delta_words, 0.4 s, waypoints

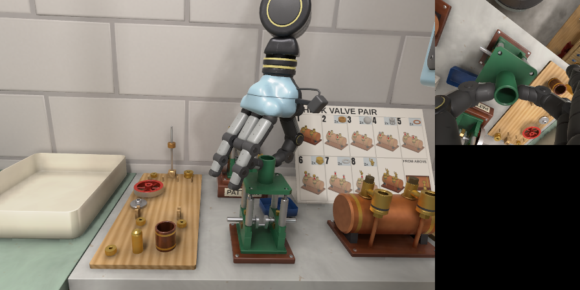R 104 190 488, -4 100 -2, -84 -4 -54, 26, tips 0 -28 157, 30 98 175, 0 22 160, -30 99 175. Base. Camera 376, 1 29 96, 100 -4 0

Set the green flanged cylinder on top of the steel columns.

R down 10 tipaway 0 close 15t500513494i500499500m500479489r500500500 B500500500
